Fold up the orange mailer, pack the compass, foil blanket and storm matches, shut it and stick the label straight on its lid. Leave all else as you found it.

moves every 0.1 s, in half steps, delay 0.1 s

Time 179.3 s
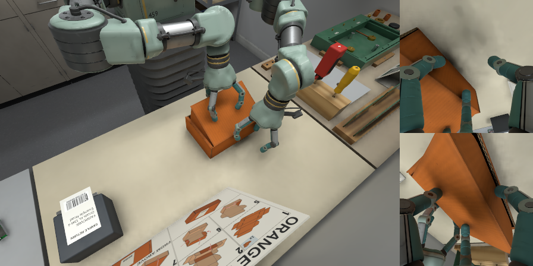C556 R518615353514597481545511588094t500447646i552529646m454524646e446549337 L543626331486599491555500416080t500548647i541476647m458476646e558560407

R493508506537500526500i497499501
R496508507541500527500m499503501
R496512507538500524500t500502501i497498501m502502501
R496514509532500521500t500500501i498499500m502502501 Li500498500
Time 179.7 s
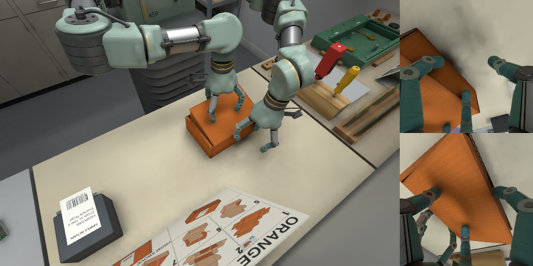C556 R517617354503600495545503589095t500445646i549529647m451525646e448550338 L543626331486599491554500416081t500548647i542475647m458476646e558560407

R496516507527500518500t500502500i498499500 Li500499500
R497516507520500514500t500499500i499499500
R497514505515500511500m502502500 Li500502500
R497512505t500498500i501500500m501503500
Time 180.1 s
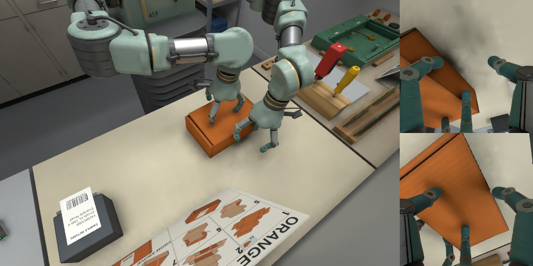C556 R517619355494599511546493589094t500446647i548528647m451526646e451553339 L543626331486599491555500416081t500548647i541474647m458476646e559560407

L499496502i500502500
R497496505t500499500m501504501 L500488500
R497482507503498503500 L503476497
R497462505 L508452498
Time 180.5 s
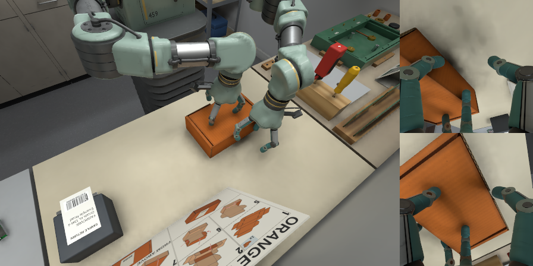C556 R516620355492599514546492589096t500444647i548527647m451528646e452553339 L543626331486599491555500416080t500548647i542475647m458476646e558559406

R499446504m501500500 L511434502
R499452502m500499500 L507442504
hold
R499486502m500499500
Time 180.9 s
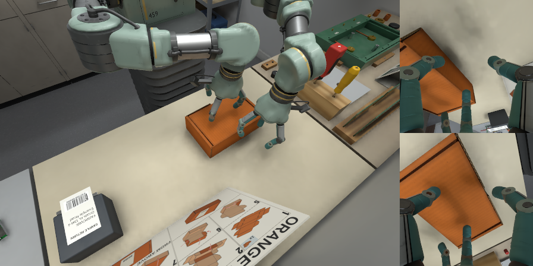C556 R516614355491599514545491589096t500444647i548528647m452529647e452549340 L545618330486599491555500416080t500548647i542475647m458476646e558555407

hold
hold
hold
R477474497t500508500i493496500m506496500 L526470513497500497500t500492500i493504500m507504500
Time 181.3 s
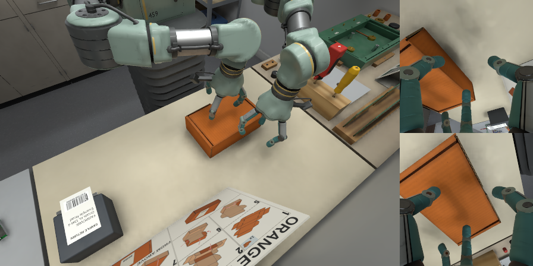C556 R516612355491599514545491589096t500444647i548528647m451529647e452548340 L545616330486599491555500416080t500548647i542475647m458476646e558554407

R454452494t500511500i490494500m510494500 L553444525496498493500t500488500i490506500m510506500
R429436488t500510500i490494500m510494500 L577430540495498487500t500488500i490506500m510506500
R421438488t500511500i490494500m510494500 L581434557491498479500t500488500i490506500m510506500
R438456490t500512500i489494500m510494500 L577440572487496472500t500495500i496503500m504502500
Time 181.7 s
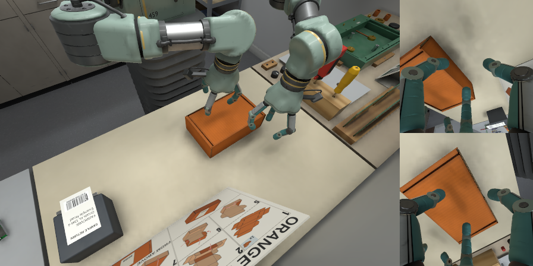C556 R511607354491599514545491589077t500454647i540523647m459524647e446544338 L552610333489599489555497417061t500538647i534480647m466481647e563549410

Rt500512500i489494500m510494500 L565446585486496466500t500496499i494504499m505503499
Rt500513500i489494500m511494500 L546452584486496466500t500497500i497502500m502501500
R496496501t500513500i489494500m511493500 L529462571489496472500t500496500i496502500m504502500
Rt500511500i490494500m511493500 L515476548492498481500i497502500
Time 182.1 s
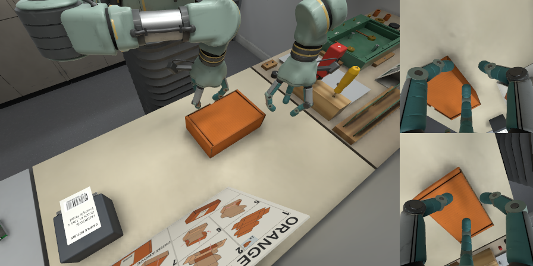C556 R503601353491599514545491589046t500470647i527515647m472516647e438541336 L564600346508598481555479419046t500531646i527485646m472484646e577539428

Rt500504498i495497498m505497498 Li497502499m503502499
Rt500503500i497498500m503498500 L500494508499500496500t500495499i492504498m507504498
Rt500503499i497499499m503498499 Lt500499500i498501500m501501500
Rt500506499i493496498m507496498 Lt500495499i495503499m505503499
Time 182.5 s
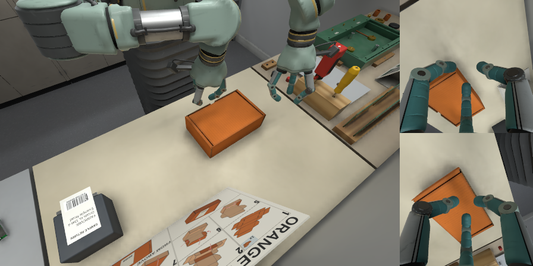C556 R503601352491599514545491589030t500477646i520511646m480512646e438541336 L566599350514597478554474420039t500528646i523487646m476486646e579538431

Rt500501500i499500500m501499500 Lt500502500i503498501m498499501
Rt500503499i496498498m504498498 Lm498499501
Rt500498501i502501501m498501501 Lt500503501
Ri502501501
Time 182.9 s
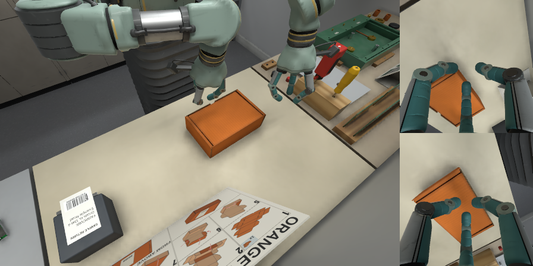C556 R503601352491599514545491589022t500481646i516510645m483509646e438541336 L566598350515597478554474420036t500527646i522487646m477487646e578538430

hold
hold
B497498500
B487493500
B473485500
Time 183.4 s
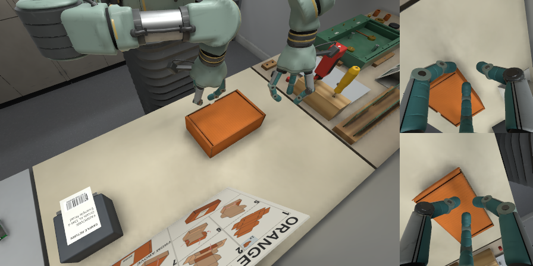C556 R503602352490598514545491589025t500480646i518510646m482510646e438541337 L566599350514597479554474420039t500528647i524486646m476486646e578538430

L487490507 B461478500
B454474500
B453473499
B457476499
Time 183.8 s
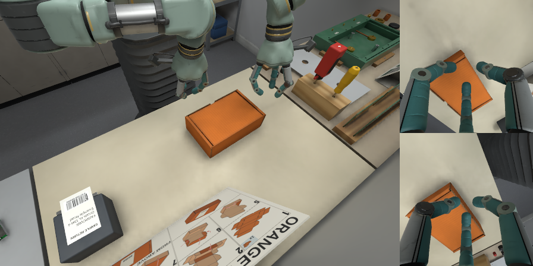C556 R484601363491599514545491589025t500480646i518510646m482510646e417541347 L547598360515596478554474420039t500528647i524486646m476486646e558537441

B466481500
B479488500
hold
hold
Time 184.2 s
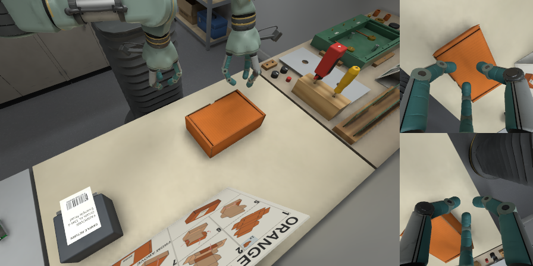C556 R471601369491599514545491589025t500480646i518510646m482510646e408541353 L533598367515596478554474420039t500528647i524486646m476486646e547538446

hold
hold
L490488509
hold
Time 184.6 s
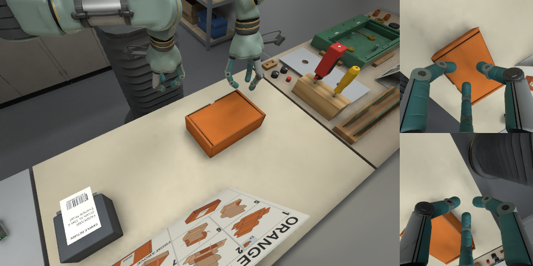C556 R473602368490598515545491589025t500480646i518510646m482510646e408541353 L536599365514597479554475420039t500528647i524486646m476486646e548538446

hold
hold
hold
hold
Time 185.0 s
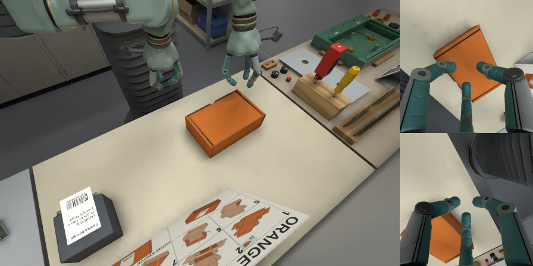C556 R472601369491599514545491589025t500480646i518510646m482510646e407541353 L534598366515597478554474420039t500528647i524486646m476486646e547538446

hold
hold
hold
R482488494506496492500
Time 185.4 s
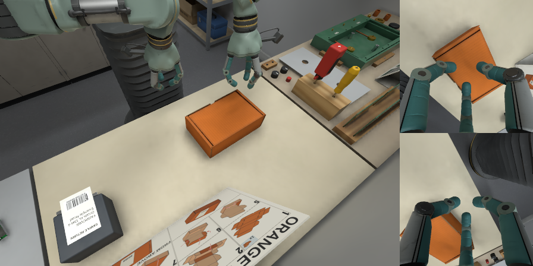C556 R472602369491598514545491589025t500480646i518510646m482510646e407541353 L535598366514597478554474420039t500528647i524486646m476486646e547538446

R466478485513492485500
R438464473520486471500
R412452467523482460500 L496498501
R382434460525478447500
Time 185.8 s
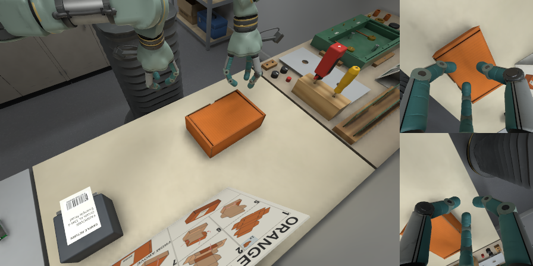C556 R468599367497598520541483590025t500480646i518510646m482510646e399542351 L535598366514597478554474420039t500528647i524486646m476486646e547538446

R360424457522476437500
R351418459515474431500
R354422462505474427500
R379434467496474421500
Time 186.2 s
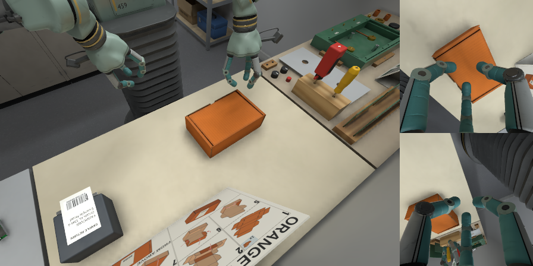C556 R449588360525591533520462590025t500479646i518510646m482510646e365547350 L534598366514597478554474420039t500528647i524486646m476486646e548538446

R410452466489474418500
R456470459482476414500
R494486446475482411500
R524496429469494411500
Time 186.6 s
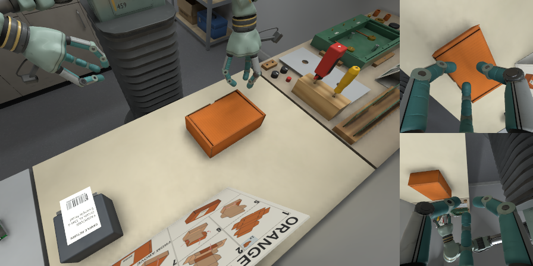C556 R433578353562570536485466593025t500479646i518510646m482510646e334558362 L534598366515597478554474420039t500528647i524486646m476486646e547538446

R539500413463508414500
R549494402460524419500
R552484397459538423500
R549476394463552429500
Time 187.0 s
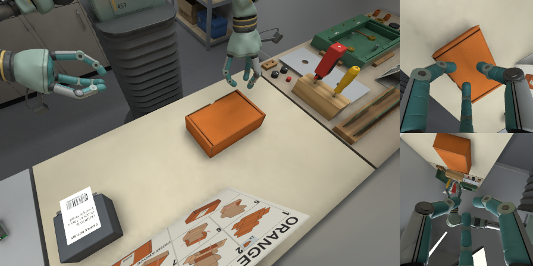C556 R440577338590539522478494597025t500479646i518510646m482510646e330567365 L534599366514597479554474420039t500528647i524486646m476486646e547538446

R545470393466562434500
R529476397467570446500
R515484404466576459500
R497498425457574475500
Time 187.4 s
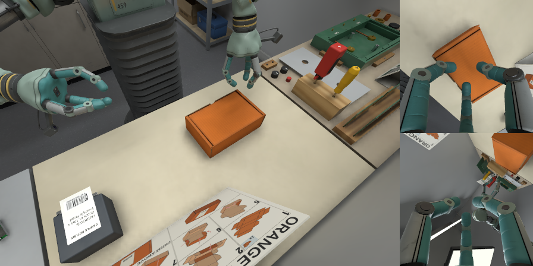C556 R447573322599509491508514599025t500479646i518510646m482510646e330574366 L534598366515597479554474420039t500528647i524486646m476486646e547538446

R486508448447566492500e501494498
R476520475437558513500e494480499
R468532495432550532500e496474499
R463544507431546549500e490474502
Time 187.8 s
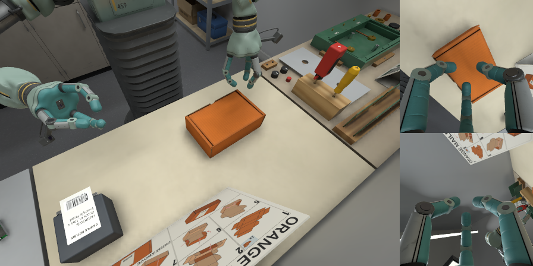C556 R444574309587492451547542578025t500479646i518510646m482510646e328573367 L534598366515597479554474420039t500528647i524486646m476486646e547538446

R456552514434540559500e489476505
R448558514440538567500
R437562511447534572500
R415562497454534574500
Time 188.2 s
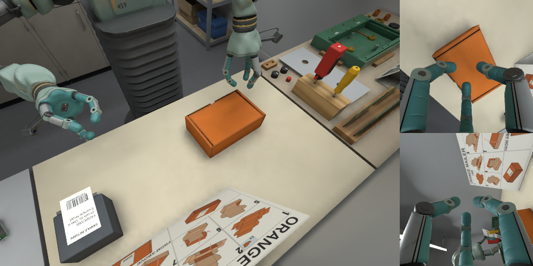C556 R438582310577497436544576549025t500479646i518510646m482510646e326570368 L534598366515597479554474420039t500528647i524486646m476486646e547538446

R393560482460534575500
R371556465464536576500
R364558456469534571500
R400572460479526552500
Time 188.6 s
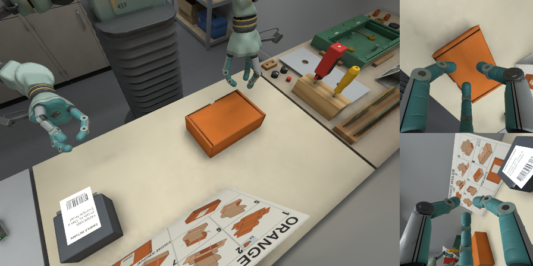C556 R419594306559510420509598519025t500479646i518510646m482510646e319566374 L534598366515597479554474420039t500528647i524486646m476486646e547538446

R448586471
R488584482
R504570489
R505542497
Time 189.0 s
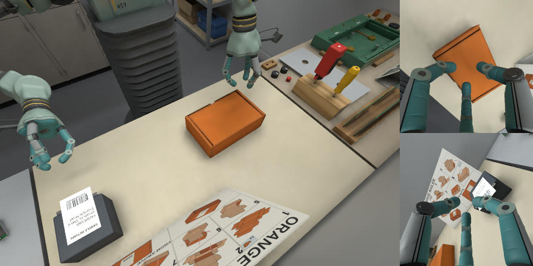C556 R409607301550514414493599512025t500479646i518510646m482510646e320570373 L534598366515597479554474420039t500528647i524486646m476486646e547538446

R502520501
hold
hold
hold
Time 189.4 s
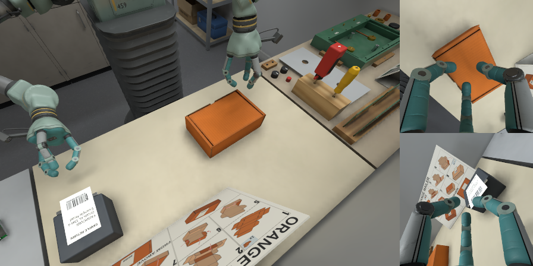C556 R409612300550514414493599512025t500479646i518510646m482510646e321571373 L534598366515597479554474420039t500528647i524486646m476486646e547538446

hold
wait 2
R502494501
hold
hold
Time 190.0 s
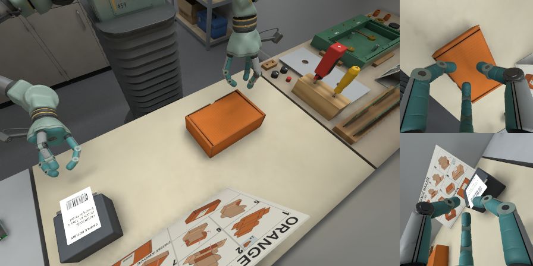C556 R410612300550514414493599512025t500479646i518510646m482510646e321571373 L534598366515597479554474420039t500528647i524486646m476486646e547538446

hold
R505508497
R510520489
R517538477e535520473
R523550466
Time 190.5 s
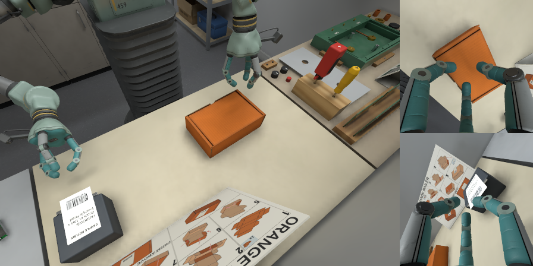C556 R410613299550514414493599512025t500479646i518510646m482510646e322572372 L534598366515597479554474420039t500528647i524486646m476486646e547538446

R529552456
R532548451
R528532454
R526514461
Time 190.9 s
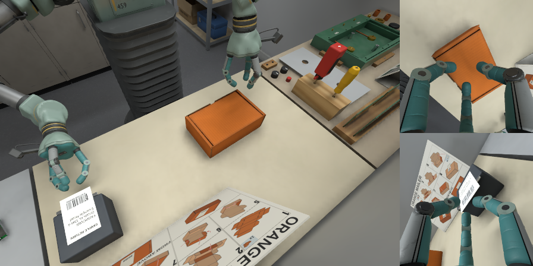C556 R414622292550514414493599512025t500479646i518510646m482510646e330577367 L534599366515597479554474420039t500528647i524486646m476486646e547538446

R520502471
R515496478
R509496488
R504496493
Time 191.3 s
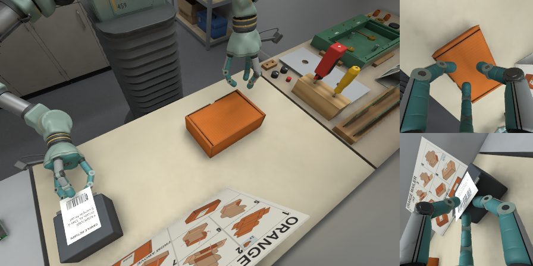C556 R418624286550514414493599512025t500479646i518510646m482510646e335579364 L534598366515597479554474420039t500528647i524486646m476486646e547538446

hold
hold
hold
Rt500505500i496498500m504498500
hold
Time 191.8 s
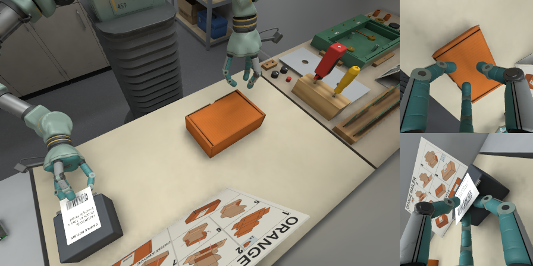C556 R418624285550514414493599512025t500479646i518510646m482510646e335579364 L534598366515597479554474420039t500528647i524486646m476486646e547538446

Rt500505500i496498500
Rt500505500i496497500m504498500
Rt500505500i496498500m504498500
Rt500505500i496497500
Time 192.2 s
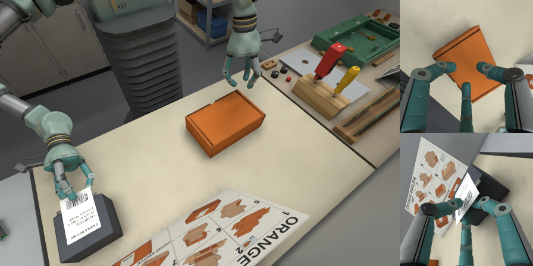C556 R419624285550514414493599512014t500486647i513508647m486508646e335579364 L534598366515597479554474420039t500528647i524486646m476486646e547538446

Rt500505500i496498500m504498500
Rt500505500i496497500m504498500
Rt500505500i496497500m504498500
Rt500500499i495497500m504497500
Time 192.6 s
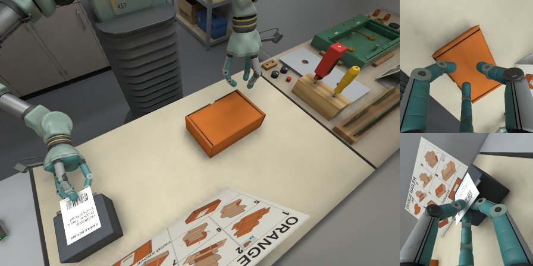C556 R419624285550514414493599512005t500491647i510506647m490506647e335579364 L534598366515597479554474420039t500528647i524486646m476486646e547538446

Rt500499499i495497499m505497499
Ri495497499m505496499
Rt500506498i496497497m504497497
Rt500510496i491494493m508495494
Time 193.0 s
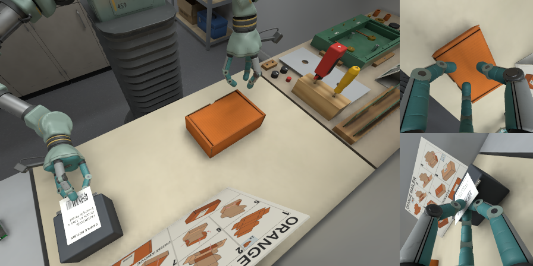C556 R418624285550514414493599512001t500489647i507504648m493504647e335579364 L534598366515597479554474420039t500528647i524486646m476486646e547538446

Rt500514494i486492490m513493491
Rm513492491
R501496504
R501492504502500501500
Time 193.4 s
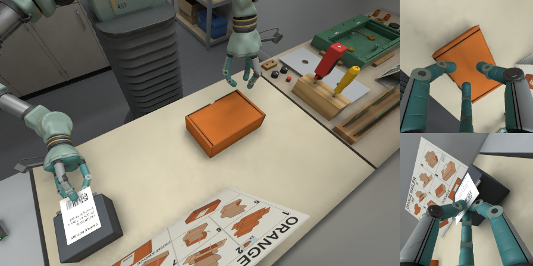C556 R419624285550514414493599512000t500492647i506504646m494504646e335579364 L534598366515597479554474420039t500528647i524486646m476486646e547538446

R499486506505500503500
R498478509507500504500
R497468513510500506500
R492456518510500506500
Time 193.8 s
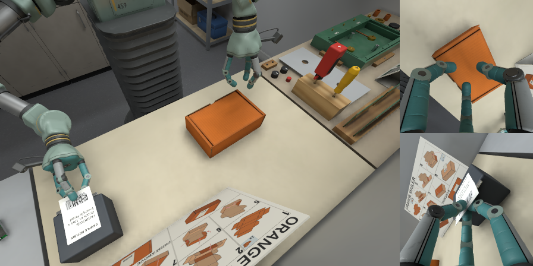C556 R419622285549517415492599515000t500493647i506504647m494504646e334577364 L534599366515597479554474420039t500528647i524486646m476486646e547538446

R489446523507500504500
R487438526502498501500
R484436528496498499500
R481436533488500494500
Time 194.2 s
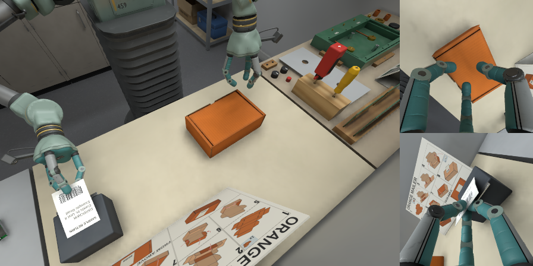C556 R417614289549521416490598518000t500493647i506504646m494504646e329571366 L534598366515597478554474420039t500528647i524486646m476486646e547538446

R484446530486500493500
R491464523
hold
R499492506498500499500
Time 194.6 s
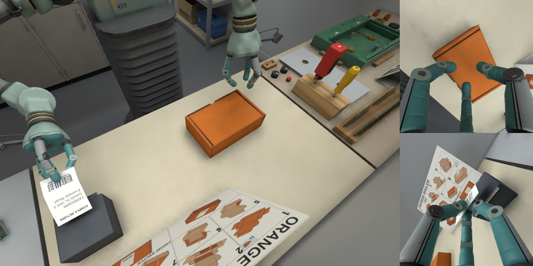C556 R414606293550515415493599513000t500493647i506504646m494504646e325570369 L534598366515597479554474420039t500528647i524486646m476486646e547538446

hold
hold
R518496516 L507496486
R542494529500498500500 L515496468
